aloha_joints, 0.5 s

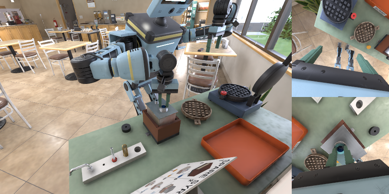R joints 114 65 -84 121 -89 94 -80, 429 -303 187, 0 0 -100, -70 -71 0, 22. L joints 126 38 -66 115 111 -113 83, 399 166 358, 0 1 -100, 0 -100 -1, 110. Torso joints 407. Base. Camera 759 -692 555, -64 54 -54, 66 75 -3
[2.199, 0.669, -1.152, 2.011, 1.930, -1.980, 1.444, 1.00, 1.996, 1.130, -1.471, 2.108, -1.554, 1.634, -1.389, 0.20, 0.407, 0.000, 0.000, 0.000]

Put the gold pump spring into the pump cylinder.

[2.199, 0.669, -1.152, 2.012, 1.930, -1.980, 1.444, 1.00, 2.021, 1.139, -1.449, 2.102, -1.522, 1.667, -1.402, 0.18, 0.407, 0.000, 0.000, 0.000]
